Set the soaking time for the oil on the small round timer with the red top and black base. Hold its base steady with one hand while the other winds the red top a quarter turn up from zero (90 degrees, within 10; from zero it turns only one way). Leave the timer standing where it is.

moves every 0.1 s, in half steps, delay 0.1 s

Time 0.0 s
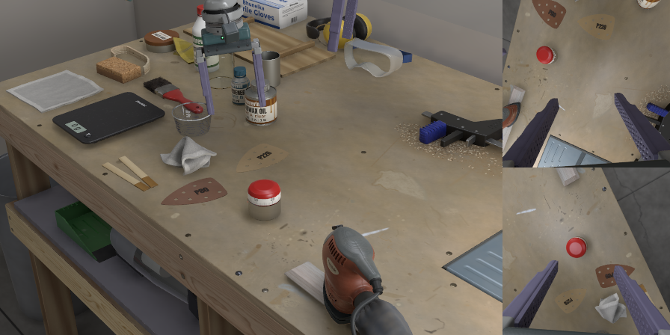C531 R485668577510599492401509490080e426609598 L533651608487599495538510592080e582598648

hold
R500504500 L500504500
R500514500e500514500 L500514500e500514500
R500528500e500530500 L500528500e500530500
R500542500e500544500 L500542500e500544500
R500554500e500548502 L500554500e500550502
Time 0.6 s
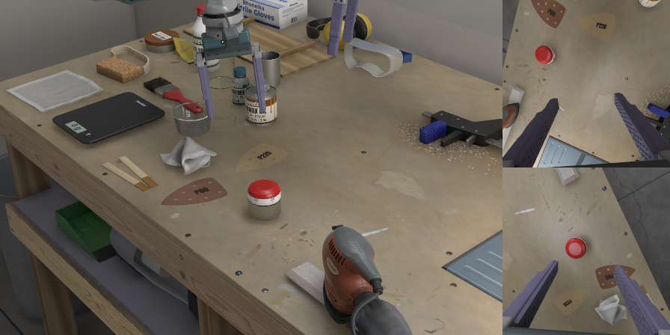C531 R485670577510599492401509490080e426611598 L533654608487599495537510592080e582600649

R500558500e500550502 L500558500e498550502
R500552502e500548502 L500552500e500548502
R500546500e500546500 L500546500e500546500
R500544500e500546500 L500544500e500546500
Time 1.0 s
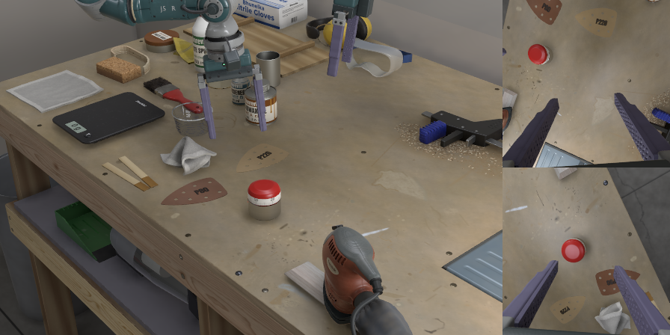C531 R485681577510599492401509490080e426621598 L533665608487599495537510592080e582610649

R500544500e500546500 L500544500e500546500
R500544500e500546500 L500544500e500544500
R500546500e500546500 L500546500e500546500
R500546500e500546500 L500546500e500546500
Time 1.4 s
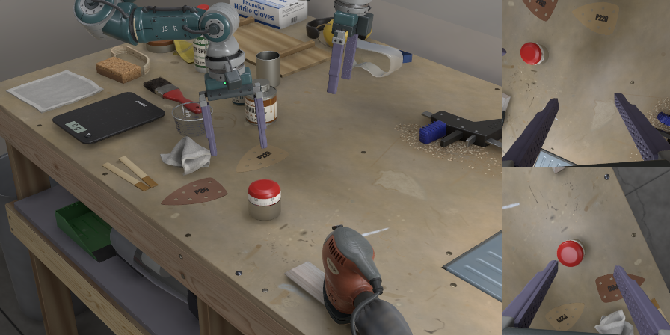C531 R485690577510599492401509490080e426630598 L533673608487599495537510592080e582619649

R500546500e500546500 L500546500e500546500
R500544500e500544498 L500544500e500544500
R500540500e500544498 L500540500e500542498
R500530500e499540496 L500530500e502538498
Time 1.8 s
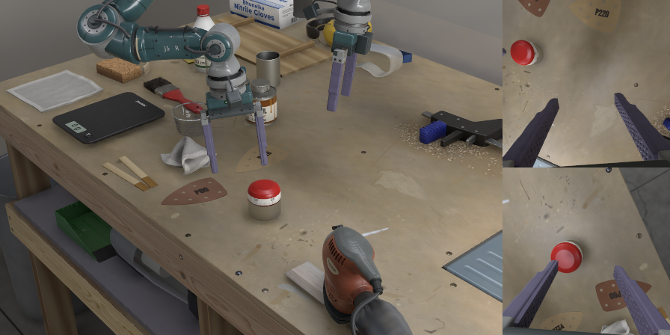C531 R485699577510599492401509490080e426639598 L533683608487599495537510592080e582628649

R500516500 L500516500
hold
hold
hold
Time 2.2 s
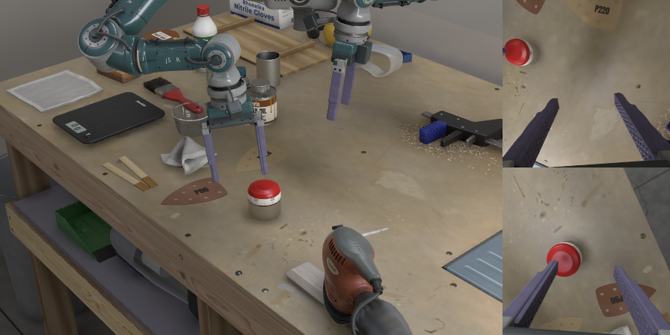C531 R485702577510599492401509490080e426644598 L533686608487599495538510592080e582633649

hold
hold
R504502499500502500500 L496504497501494504500
R506502499500506500500 L489508495499488508500
R510500501500508500500 L481510490498480514500
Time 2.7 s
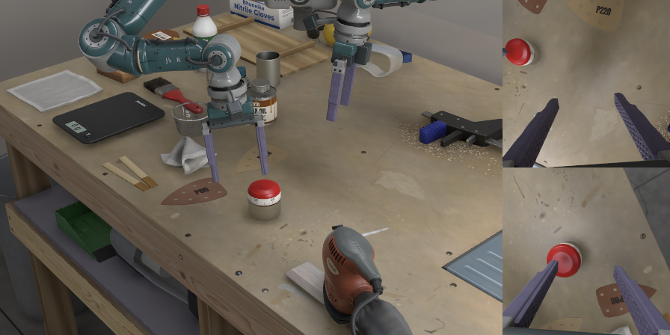C531 R486703576510599492401509491080e426644598 L532687608485599495535510593080e582633649

R510500503500510500500 L474512489496474519500
R512498502500510500500 L472512486497470521500
R510498503502512500500 L470514484495468523500
R512496502502514500500 L468514484495466525500
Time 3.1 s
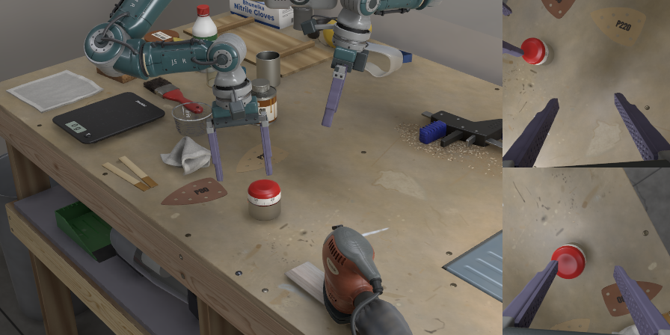C531 R487702577509599492400509497080e428646598 L527689606475596489517515597080e581637651

R512496502502514500500 L468516484495466525500
R512496502500512500500 L468516484497466525500
R512498502500512500500 L470516484497466525500
R512498502500512500500 L470518484495466525500
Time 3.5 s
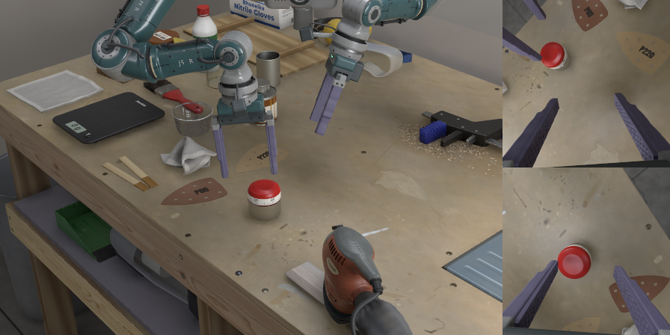C531 R490702577509599492401509506080e431649598 L521692602463591480491518598080e580643655

R512498502500514500500 L470518484495466525500
R510496503500514500500 L470518484495468525500
R510496503502514500500 L472518484495466525500
R512498500502512500500 L473520481495466523500
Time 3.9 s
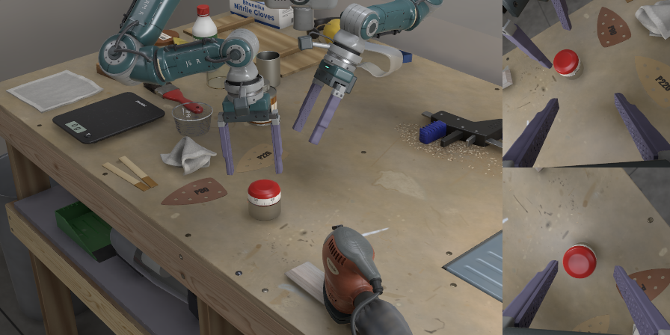C531 R492701578508599491402509515080e434651598 L515696599454583468467517593080e578650661

R510500501502512500500 L473520481497466523500
R510500503500512500500 L473522481497468523500
R508500503500514500500 L473522481495468525500
R510502503500514500500e509502493 L475524479495466525500
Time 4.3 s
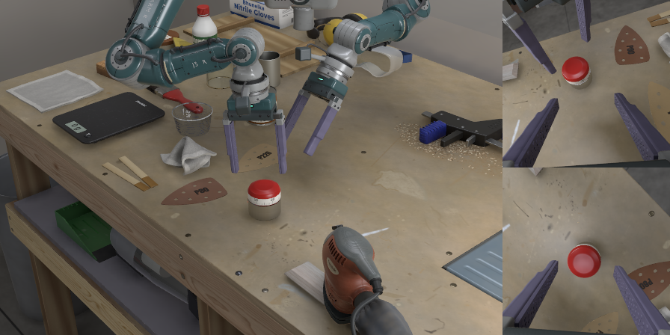C531 R494701578507599491403509524080e437653598 L510700596451575455444512582080e573656667

R508502501500512500500e507498489 L477524479495466525500
R506504499500510500500e505500491 L481524480497470523500
R504504501502510500500 L485520482496474519500
R504504501502508500500 L488516485498480514500
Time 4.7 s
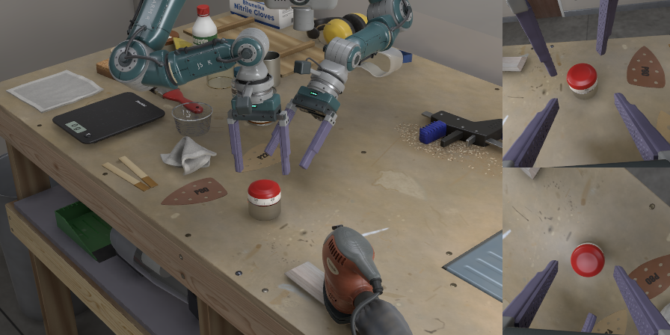C531 R496701578506599491405509531080e439654597 L506704592450565443427504568080e565662673

R502502502500506500500 L490510489497484510500
R500502500 L495506495
hold
hold
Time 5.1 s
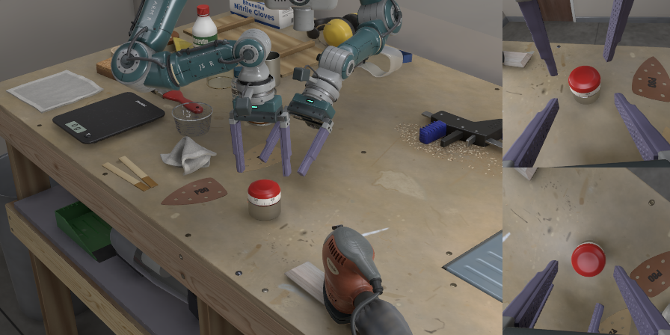C531 R496702579506599491407509535080e440655597 L504706590452562438421500561080e560665676

hold
R500504500504500501500 L493514493495496505500
R502510500507500505500e509496489 L486528484489494510500
R500516502511500507500e512494484 L478540475483492512500
R500522500511500507500e510496485 L476542469480490513500
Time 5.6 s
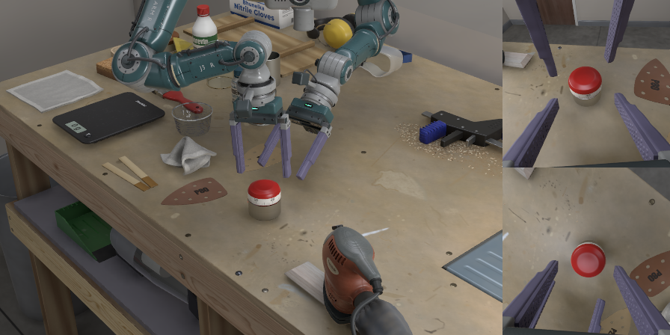C531 R496703579505600493407507535080e441655596 L503709589451558435420500560080e558665676

R498526502509500505500e509500491 L471544466478490515500
R498526500507500505500 L471540464478490515500
R500526500 L479534464483492510500
R500526500 L484528468491494505500
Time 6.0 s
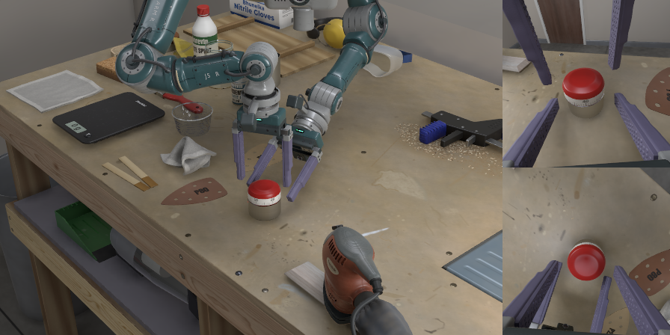C531 R496707579500600499406501535080e443654594 L497717582451544425416500555080e551665670

R500524502 L489520475
R500520500 L491512481500498500462e481482460
R502514500 L497506490e491488477
R502510500 Le497494490
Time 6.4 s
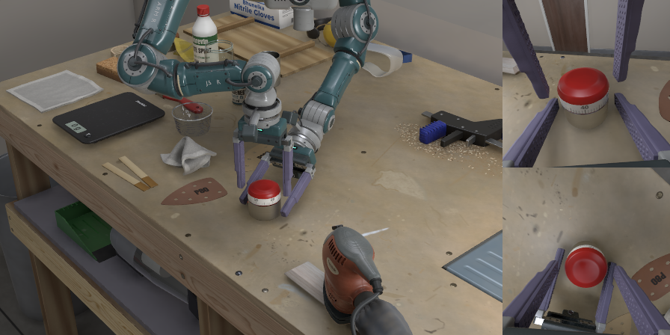C531 R496712579500600500406500535080e443655595 L494721577452539422415500552080e545662661

hold
hold
hold
R500500500500500500462
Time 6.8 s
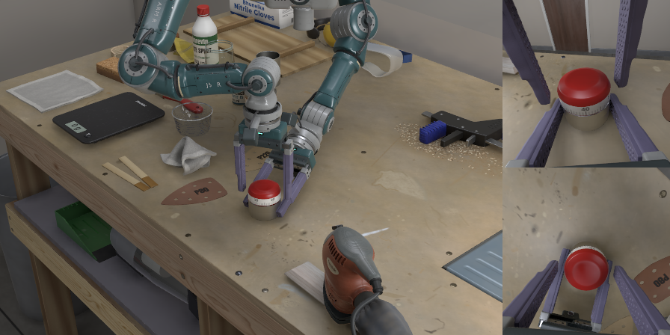C531 R496713579500600500406500535080e443655595 L495721576452539421415500552062e545661660

hold
hold
hold
hold
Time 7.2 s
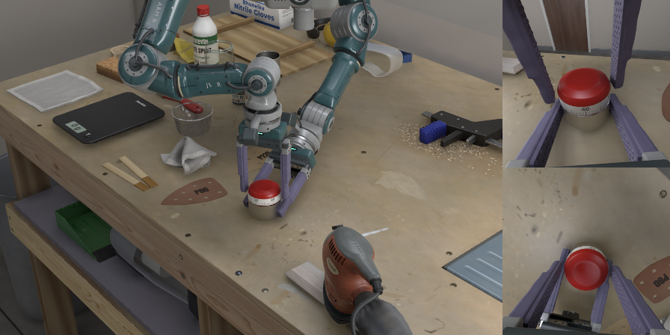C531 R496713579500600500406500535065e443655595 L495721576452539421415500552061e545661660

hold
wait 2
R500500500500514500500
R500500500500532500500
R500500500500552500500
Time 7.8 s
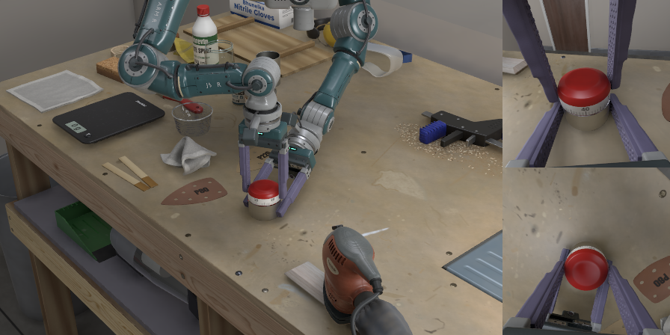C531 R496713579500600500407500537061e443655596 L495721576452539421415500552061e545661660

R500500500500566500500
R500500500500578500500e512522531
R500500500500584500500
R500500500500588500500
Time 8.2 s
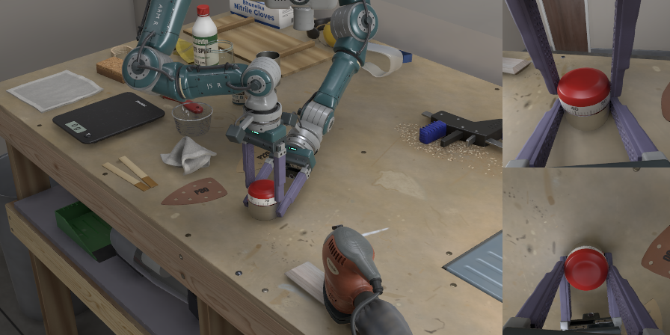C531 R496713579500600500430500571061e445658599 L494721576452539422415500552061e545661660

R500500500500588500500
R498500500498588500500
R498500500498586500500
R498500500500580500500
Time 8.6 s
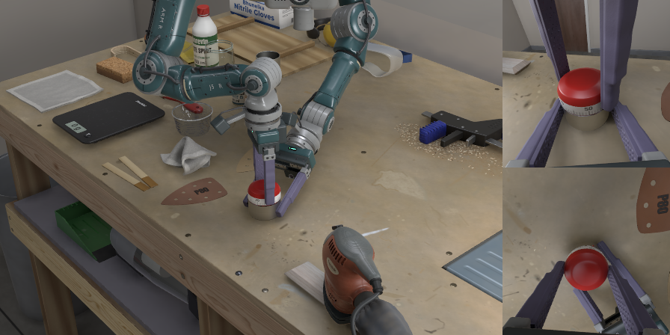C531 R496713579500600500481500598061e448662606 L494721577452539422415500552061e545661660

R500500500500570500500e527518533
R500500500500554500500
R500500502500538500500
R498500500500520500500
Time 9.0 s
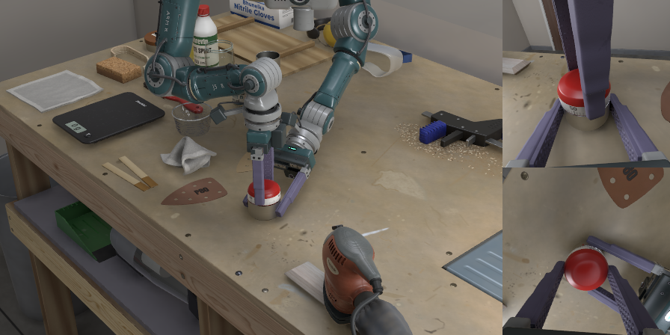C531 R496713579500600500528500596061e453666612 L494721577452539422415500552061e545662660

R498500500500508500500
hold
hold
R500500502500500500519 L502500498500500500519
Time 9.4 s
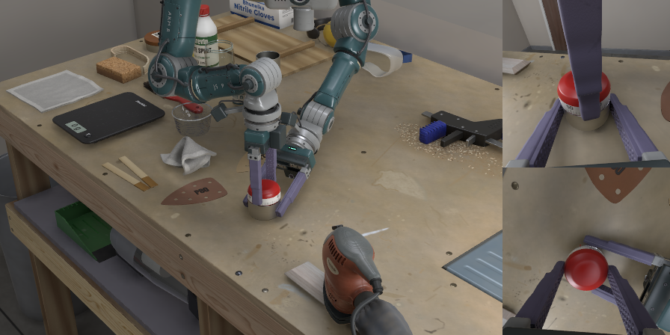C531 R496713579500600500537499593061e454666613 L494721577452539422415500552061e545662660

hold
hold
hold
R500500500
